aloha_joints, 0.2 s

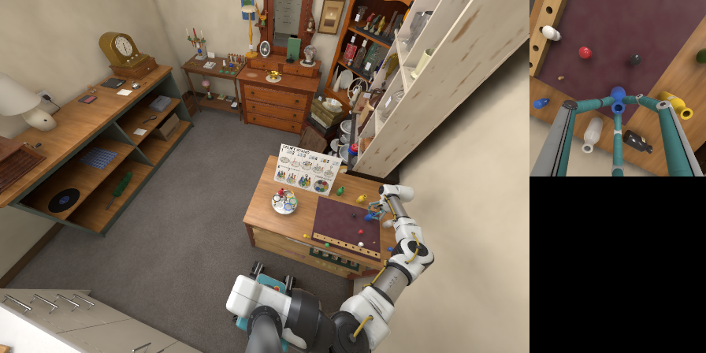R joints 81 39 -102 48 96 -71 4, 686 -474 890, 0 0 -100, 100 8 0, 19, tips 0 -14 200, 14 9 200, -14 8 200. Torso joints 464. Base. Camera 45 16 1977, 51 21 -84, 37 -93 -1
[1.407, 0.689, -1.784, 0.845, 1.679, -1.243, 0.075, 0.11, 0.000, -0.014, 0.200, 0.014, 0.009, 0.200, -0.014, 0.008, 0.200, 0.464, 0.000, 0.000, 0.000]

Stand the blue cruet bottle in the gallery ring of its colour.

[1.407, 0.689, -1.784, 0.845, 1.679, -1.242, 0.076, 0.00, 0.000, 0.004, 0.192, -0.009, -0.004, 0.189, 0.009, -0.005, 0.189, 0.464, 0.000, 0.000, 0.000]
